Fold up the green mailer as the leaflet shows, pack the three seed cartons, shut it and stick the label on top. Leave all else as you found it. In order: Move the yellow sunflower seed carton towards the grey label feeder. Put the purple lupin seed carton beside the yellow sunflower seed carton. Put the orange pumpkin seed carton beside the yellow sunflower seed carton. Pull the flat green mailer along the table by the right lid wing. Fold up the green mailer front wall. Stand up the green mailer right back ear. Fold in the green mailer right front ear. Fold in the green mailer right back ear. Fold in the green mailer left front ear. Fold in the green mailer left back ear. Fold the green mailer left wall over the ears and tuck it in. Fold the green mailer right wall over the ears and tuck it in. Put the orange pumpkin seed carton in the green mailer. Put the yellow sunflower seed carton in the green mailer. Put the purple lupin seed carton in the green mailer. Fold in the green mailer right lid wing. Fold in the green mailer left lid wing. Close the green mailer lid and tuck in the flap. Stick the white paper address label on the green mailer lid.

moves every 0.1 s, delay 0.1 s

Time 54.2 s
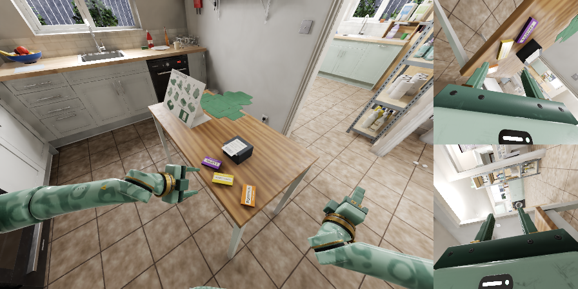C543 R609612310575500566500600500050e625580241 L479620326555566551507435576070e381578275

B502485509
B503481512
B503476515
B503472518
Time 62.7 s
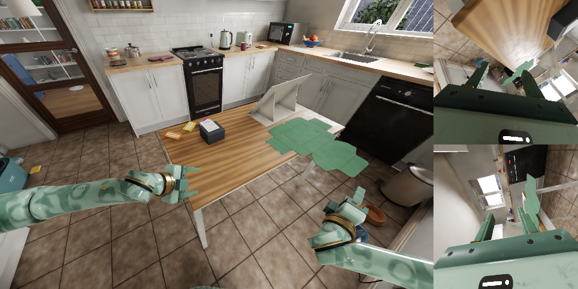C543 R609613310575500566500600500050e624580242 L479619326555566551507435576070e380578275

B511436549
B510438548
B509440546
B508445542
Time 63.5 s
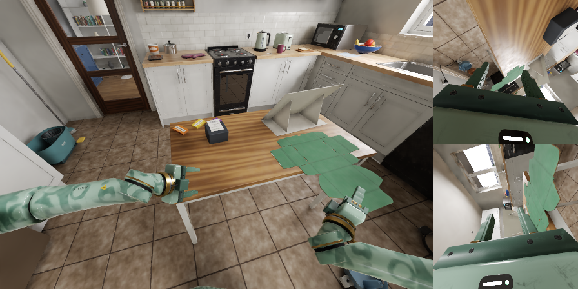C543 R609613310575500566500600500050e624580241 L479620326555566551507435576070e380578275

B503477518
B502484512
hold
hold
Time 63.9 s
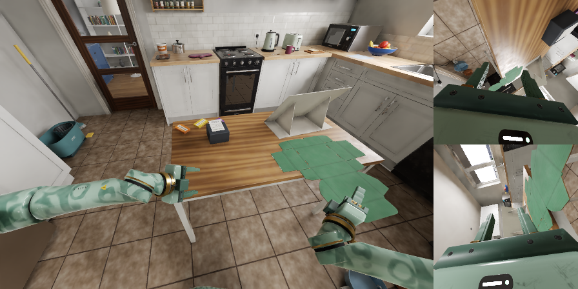C543 R609613310575500566500600500050e624580241 L479620326555566551507435576070e379578275

hold
hold
hold
R500511502500500500494
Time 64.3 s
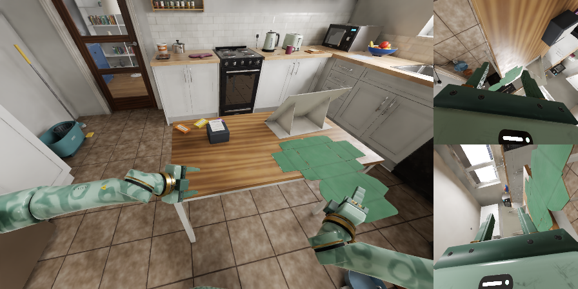C543 R609613310575500566500600500050e625580241 L479620326555566551507435576070e380578275

R498523505500499500500
R496535508
R496543511500499500500
R497547511500499500500e481519516
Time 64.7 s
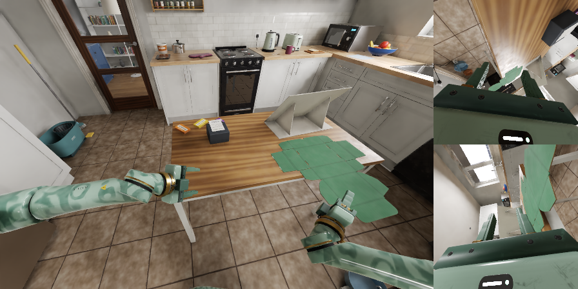C543 R608626313574500567501600500044e619587245 L479620326555566551507435576070e380578275

R497546510500498501500
R499542507
R501538504
R502531502
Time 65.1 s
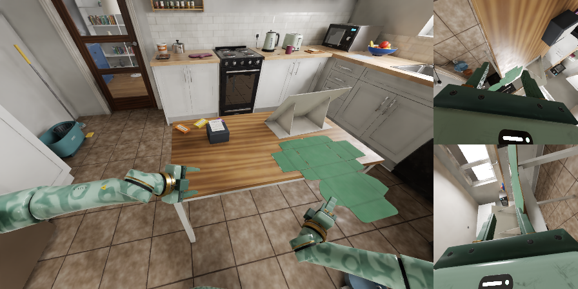C543 R607643316573499568500600501044e613593249 L479620326555566551507435576070e380578275

R502522501
R501512500
hold
hold
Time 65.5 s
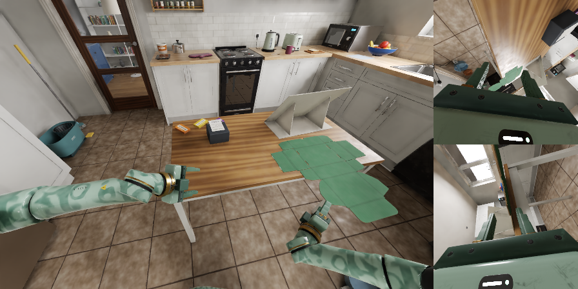C543 R608651317573500568500600500044e608597250 L479620326555566551507435576070e380578275

hold
R505499504500500500486
R509499508e501495508
R513499512
R515499514
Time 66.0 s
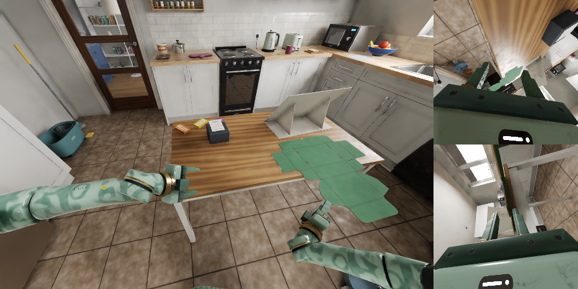C543 R610651319573500568500600500030e608596253 L479620326555566551507435576070e380578275

R516499514
R515500513
R513499513
R511499511
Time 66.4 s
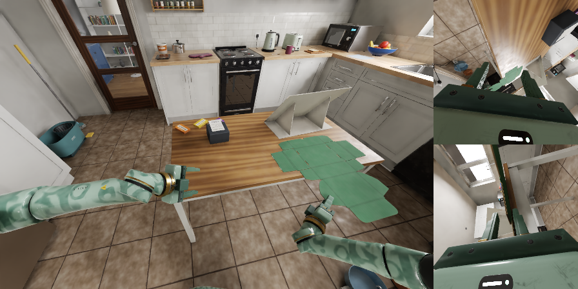C543 R616651324573500568500600500030e608594255 L479620326555566551507435576070e380578275

R507499506
hold
hold
R500500499500501500470
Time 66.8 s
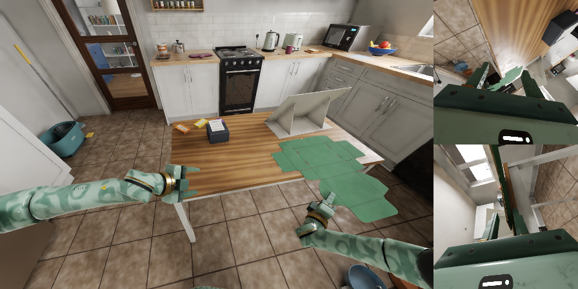C543 R619651328573500568500600500030e608593257 L479620326555566551507435576070e380578275

hold
R499500500500500500500
hold
hold
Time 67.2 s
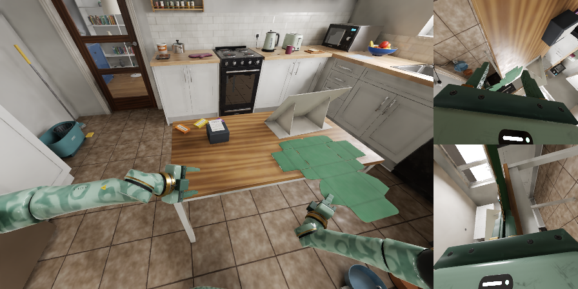C543 R619651328573500568500600500002e608593257 L479620326555566551507435576070e380578275

hold
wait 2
R494498497
R487498495
R477498493
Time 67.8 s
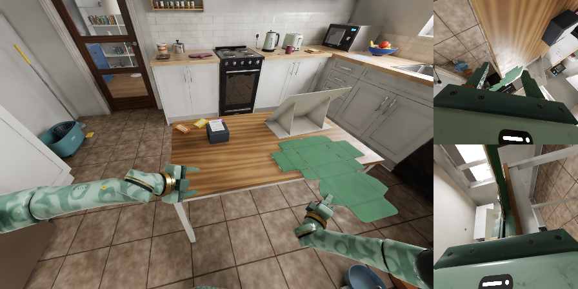C543 R616650326573500568500600500002e608594256 L479620326555566551507435576070e380578275

R468498492e491509500
R462498491
R462499492
R462500492
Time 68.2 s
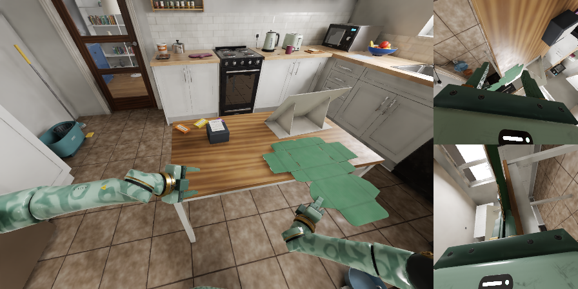C543 R602650323574501568500600500002e603598255 L479620326555566551507435576070e380578275

R462500491
R461499491e482514498
R462499492500498500500
R461500492
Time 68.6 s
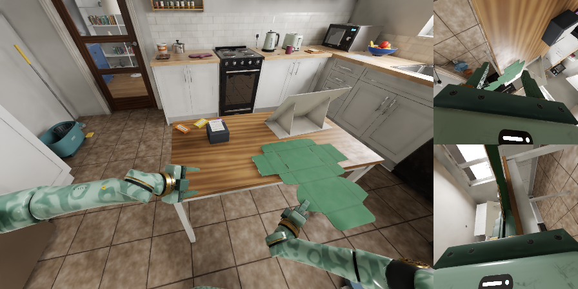C543 R586650319573501568499600500002e596605254 L479619326555566551507435576070e380578275

R462500491
R462499490500499499500
R462499490500498499500
R462500489501496500500
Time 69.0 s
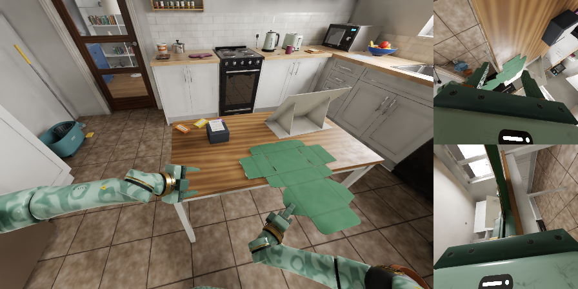C543 R570650315572500570500600499002e586611251 L479619326555566551507435576070e380578275

R464500489501495500500
R470500487500492500500
R477500485500489500500
R487500485500487500500
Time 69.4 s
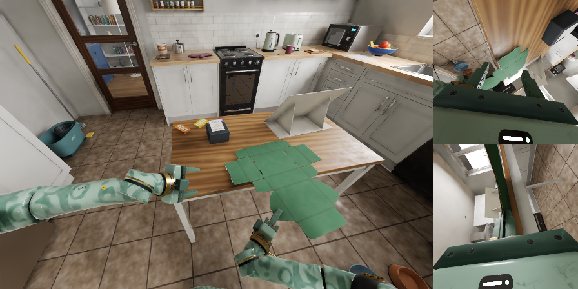C543 R558650311565500576500600500002e582614249 L479619326555566551507435576070e380578275

R496499487500486500500
R503499490500486500500
R507499491501486500500
R512500493501486500500
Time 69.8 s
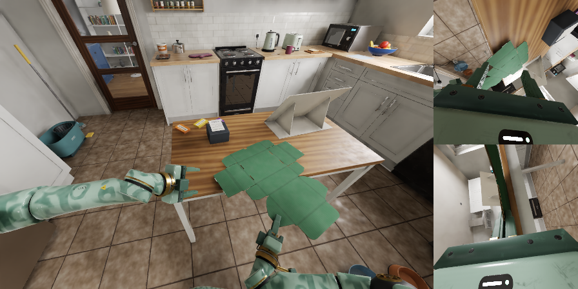C543 R556650305548501588500600499002e589611248 L479619326555566551507435576070e380578275

R516500495500485500500
R519499498500486500500
R520499499500486500500e524476510
R521500500500486499500e522475511
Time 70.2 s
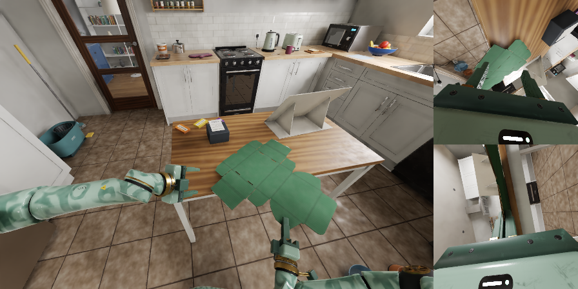C543 R563650304527500596500600500002e601603251 L479619326555566551507435576070e380578275

R522499502500487500500
R523499504500487500500
R523499505500486500500e521478500
R522500506500486500500e520480496
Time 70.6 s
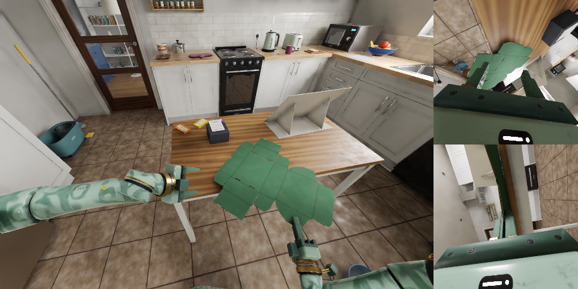C543 R572650305506500600500600500002e610592255 L479620326555566551507435576070e380578275

R522500507500486500500e517481496
R521499509500486500500e514482497
R520499510500486500500e512484496
R519499512500486500500e510487497
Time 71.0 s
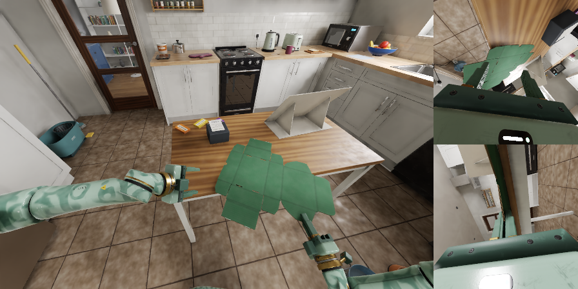C543 R581650308484500599500600500002e617584254 L479620326555566551507435576070e380578275

R518499513500487500500e507490497
R517499514500486500500e505493498
R516499515500486500500e503496500
R515499516500486500500e500499502
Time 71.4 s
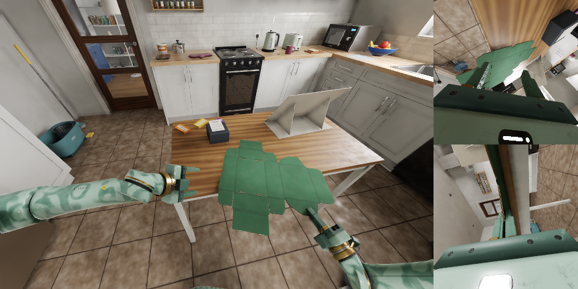C543 R589650314463500593500600500002e621579253 L479620326555566551507435576070e380578275

R512499517500487500500e497502503
R507499517500487500500e494505505
R502500516500487499500e493508507
R497500512500490499500e493507506
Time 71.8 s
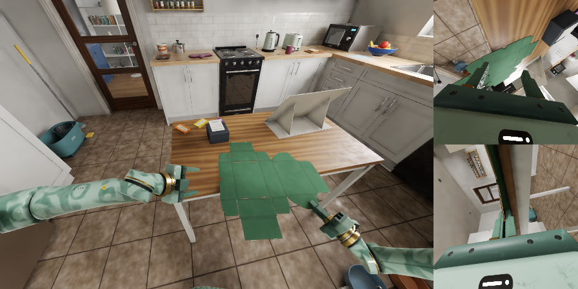C543 R593650321444500583500600500002e619580254 L479620326555566551507435576070e380578275

R494500508500494500500e495505504
R496499503
R498499500500499500500
hold
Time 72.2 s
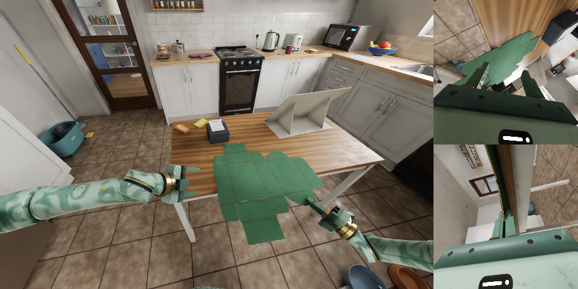C543 R591650324438500578500600500002e617582256 L479619326555566551507435576070e380578275

hold
R493500499500499501500
R484500499500497501500e500502498
R473499498500496500500e500500499
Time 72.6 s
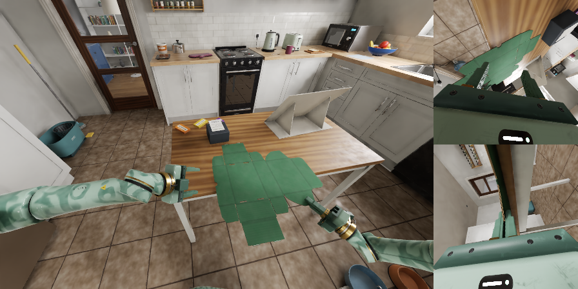C543 R588650324436500577500600499002e617582256 L479619326555566551507435576070e380578275

R466499495500497500500e501499498
R462499493501498500500e501500498
R461500492
R461499493
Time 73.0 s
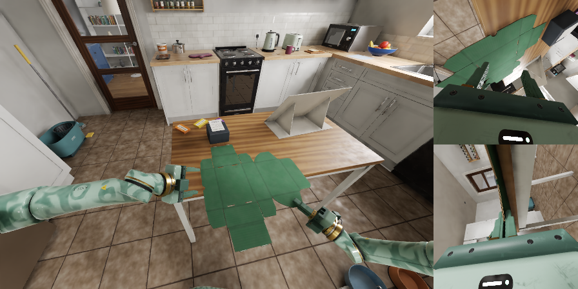C543 R573650322434500575500600500002e618582255 L479619326555566551507435576070e380578275

R462499492
R461499491
R461499492
R461500492
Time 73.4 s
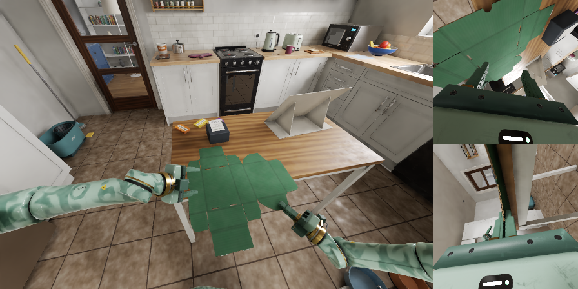C543 R556650318434500575500600500002e616584256 L479619326555566551507435576070e380578275

R462500492
R461500493
R462499495e487509508
R461499500e484510511
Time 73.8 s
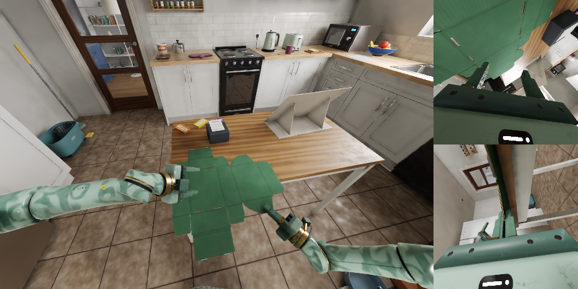C543 R542650316434500575500600500002e613587257 L479619326555566551507435576070e380578275

R463499507e482510513
R468500517
R475500526
R482499531
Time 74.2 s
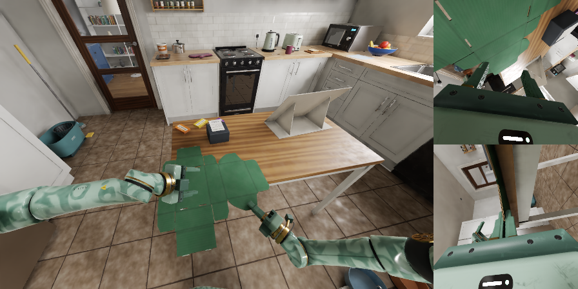C543 R528650320434500575500600500002e606591262 L479620326555566551507435576070e380578275

R486499533
R491500527
R495499519
R498499509
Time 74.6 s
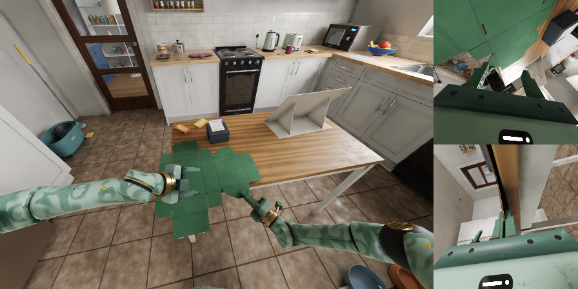C543 R523650333433500575500600500002e598593269 L479620326555566551507435576070e380578275

hold
hold
R500500500500501500528
hold
hold
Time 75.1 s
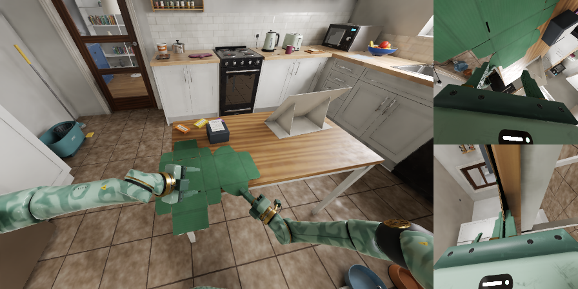C543 R522650334434500575500600500019e597593270 L479620326555566551507435576070e380578275

hold
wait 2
R501499498
R506499493
R512500486
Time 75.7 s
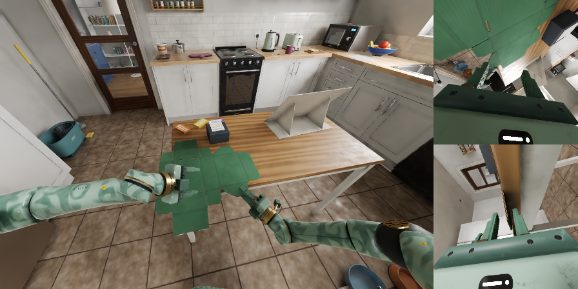C543 R522650334434500575500600500030e598593269 L479620326555566551507435576070e380578275

R518500479
R521496475500499500530e520491489
R518482478
R514469485500500500540
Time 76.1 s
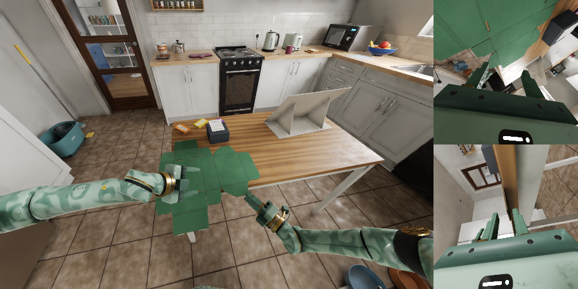C543 R529650326434500575500600500032e604591265 L479620326555566551507435576070e380578275

R509464492497502500520
R506467498494503499500
R504477502489504497500
R504488505485506495500e513478501
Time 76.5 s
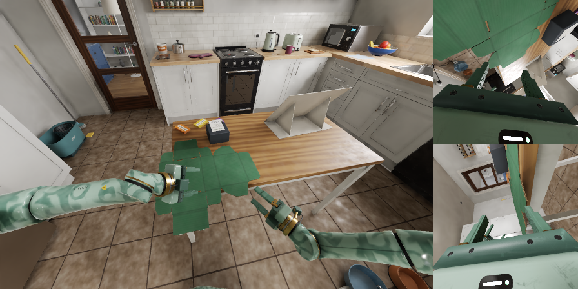C543 R534637322436505577501600495080e615581262 L479620326555566551507435576070e380578275

R504494506483507495500e509480504
R503495506483507495500e506481505
R504495505483507495500e504480507
R504495504483507494500e501478512
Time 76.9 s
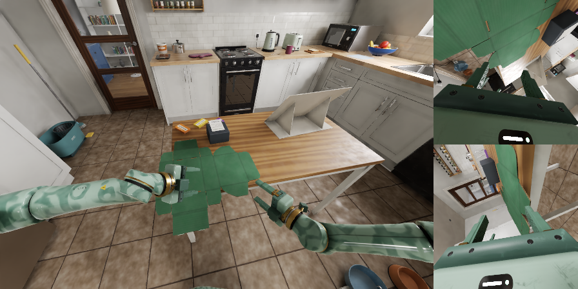C543 R536633325445530578508595469080e620570263 L479619326555566551507435576070e380578275

R504496504482507494500e499475516
R504496504482508494500e496473519
R504495504483508495500e493471520
R505494503482508494500e492472518
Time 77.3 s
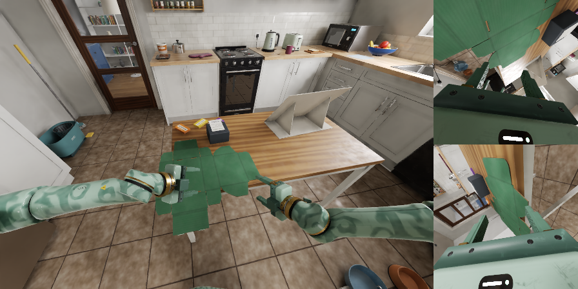C543 R537631326455551574511585448080e619562268 L479619326555566551507435576070e380578275

R505495503482508494500e492474516
R505495502482507494500e491477515
R505494503482508494500e489476516
R504494502482508495500e488477515
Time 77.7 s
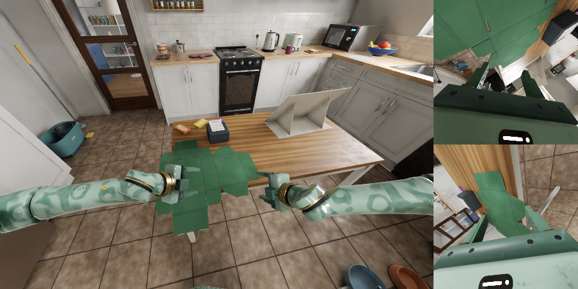C543 R539629328468571562511568427080e616551275 L479620326555566551507435576070e380578275

R504493502482508495500e487477514
R504494501482508494500e485475515
R504494501482508494500e484481514
R504494501482507494500e485485512
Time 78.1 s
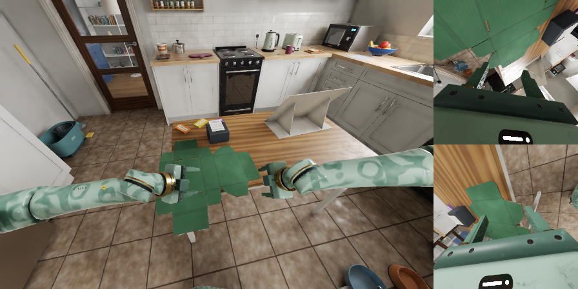C543 R541626329480587545506547412080e610541281 L479619326555566551507435576070e380578275

R504492500482507495500
R504492500482508495500
R504492500482508494500
R504492500482508494500
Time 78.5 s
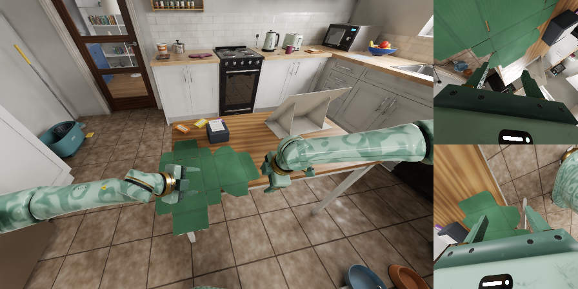C543 R543623329491597523500523403080e603535286 L479620326555566551507435576070e380578275

R503492500485506496500
R502494499489504497500
R501497499494503498500
hold
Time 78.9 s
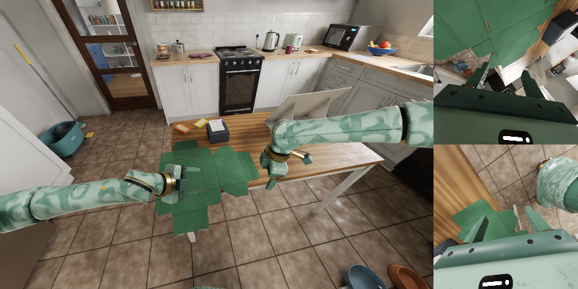C543 R544620329500600501492501400080e595532290 L479620326555566551507435576070e380578275

hold
hold
hold
hold
B500504497
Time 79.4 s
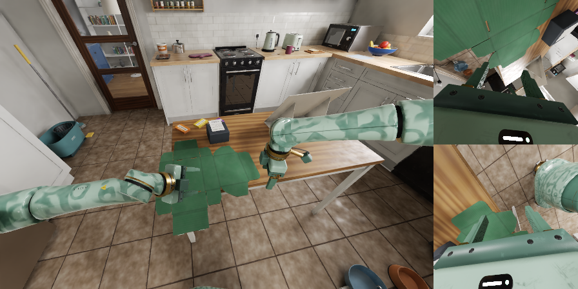C543 R544620330500600500491500400080e595532290 L479620326555566551507435576070e380578275

B499509492
B498516486
B498523481
B498530475
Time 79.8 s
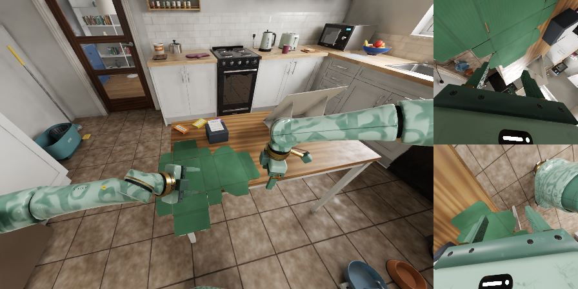C543 R544620330500600500491500400080e596532291 L479620326555566551507435576070e381578274

B498536470
B497541466
B497547461
B497550458
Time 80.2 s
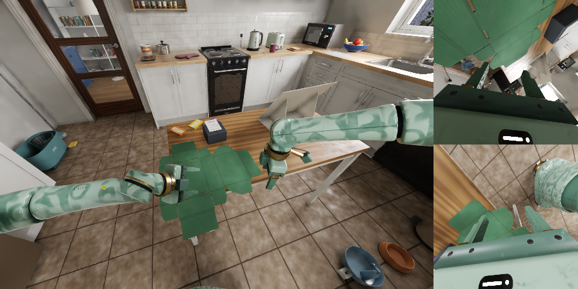C543 R544620329500600500491500400080e596532292 L479620326555566551507435576070e381578274

B497553455
B497556453
B497559451
B497560450
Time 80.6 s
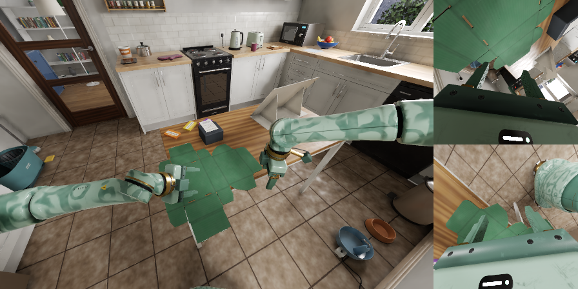C543 R544620330500600500491500400080e597532292 L479620326555566551507435576070e382578273

B497560450
B497558451
B497557451
B497556453
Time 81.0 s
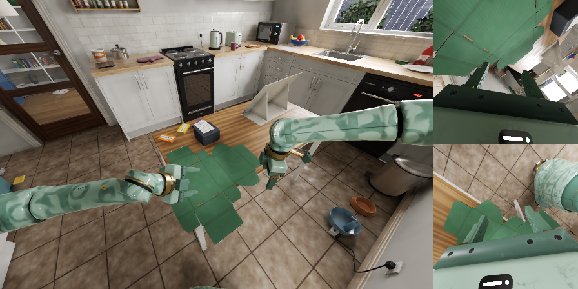C543 R544620330500600500491500400080e597532292 L479620326555566551507435576070e382578273

B497553456
B497549459
B498544463
B498539468
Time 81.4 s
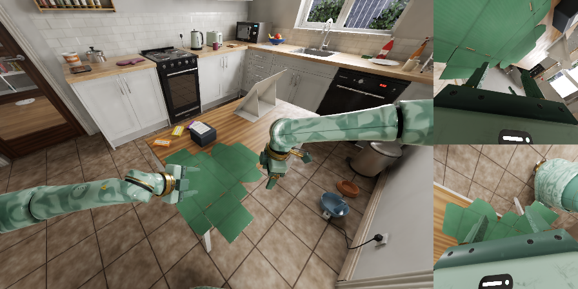C543 R544620330500600500491500400080e597532292 L479620326555566551507435576070e382578274

B498533472
B498527477
B498520483
B499513489
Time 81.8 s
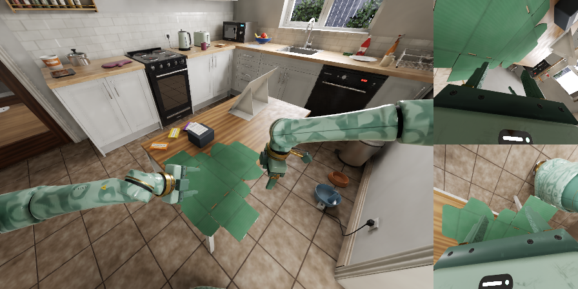C543 R544620330500600500491500400080e596532291 L479620326555566551507435576070e381578275

B499507495
hold
hold
hold
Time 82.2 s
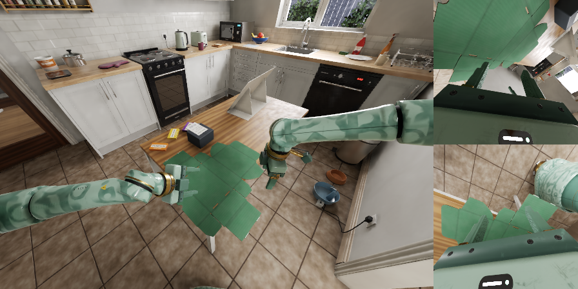C543 R544620330500600500491500400080e595532290 L479620326555566551507435576070e380578275

hold
hold
hold
B500505496
B501512489
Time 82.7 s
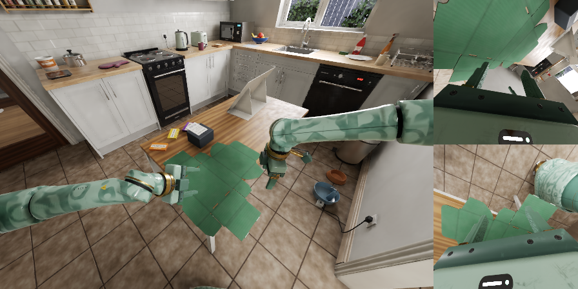C543 R544620330500600500491500400080e595532291 L479620326555566551507435576070e380578275

B502521482
B503528477
B504535471
B504541465
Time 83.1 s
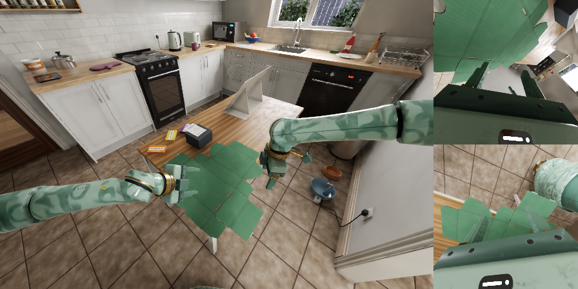C543 R544620330500600500491500400080e595532291 L479620326555566551507435576070e380578275

B505547459
B506553454
B507557452
B508561449
